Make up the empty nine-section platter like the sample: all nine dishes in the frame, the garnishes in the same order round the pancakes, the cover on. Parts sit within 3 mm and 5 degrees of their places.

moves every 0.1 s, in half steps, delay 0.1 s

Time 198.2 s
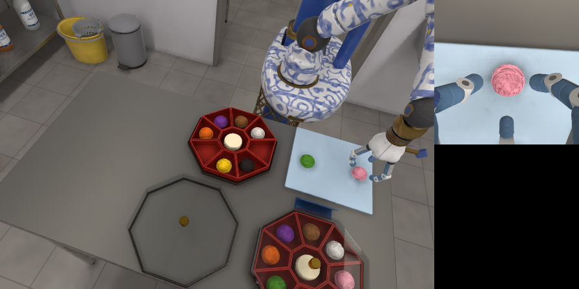C556 R628677349500600501429500430059t500462647i532519647m468519647e634566414

hold
hold
R498510500
R496522500
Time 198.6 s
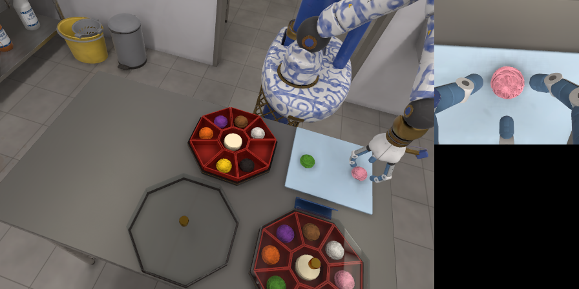C556 R628677349500600500428500430059t500462647i532519647m468519647e633566414

R496526500
R498526498t500503500i498499500m503498500
R498524500t500504499i495497499m505497499
R500520500t500502500i498499500m502499500
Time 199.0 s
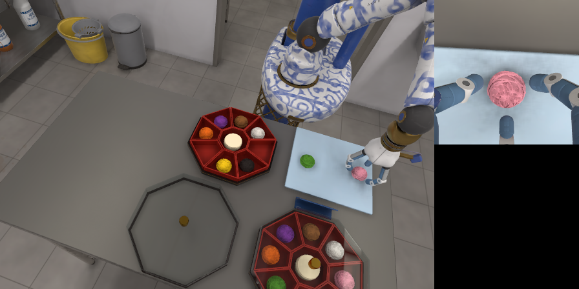C556 R627683348500600500428501430057t500464647i531518647m469518647e634568411

R500510500t500501500
hold
hold
Rt500503500i497498500m503498500
R500500500500500502500t500505500i495497500m505497500
